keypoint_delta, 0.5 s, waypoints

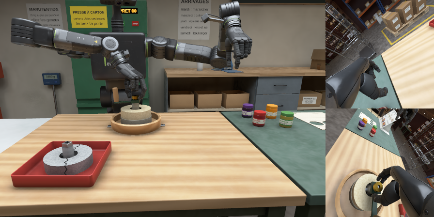R -119 189 874, -1 100 -1, 92 1 -38, 40, tips 15 19 125, 24 74 125, 6 74 125, -10 40 64, -22 40 58. L 258 55 789, 0 100 0, -11 0 99, 33, tips 15 -13 124, 15 -80 125, 6 -43 74, -10 -41 66, -21 -39 60. Camera 326, 0 27 96, 100 0 0

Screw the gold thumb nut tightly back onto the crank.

R501499498505499460498499545t500500500i500500500m500500500r500500502l501499501 L500500500500499505501499496t500500500i500500500m500499499r500500499l500500499
